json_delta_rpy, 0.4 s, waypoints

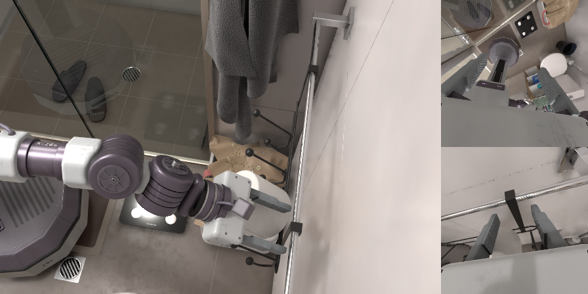R 577 -854 1139, 61 -61 -50, -71 -71 0, 63. L 441 -82 1322, 0 0 -100, 0 -100 0, 104. Camera 375 -965 1869, 25 37 -90, 82 -57 -1

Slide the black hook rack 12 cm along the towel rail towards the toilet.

{"right": {"position": {"x": -53.1, "y": 48.8, "z": 40.4}, "rotation": {"roll": 0.1, "pitch": 0.0, "yaw": -0.1}}, "left": {"position": {"x": -3.7, "y": -1.4, "z": 1.0}, "rotation": {"roll": 0.0, "pitch": -0.2, "yaw": -0.1}}}
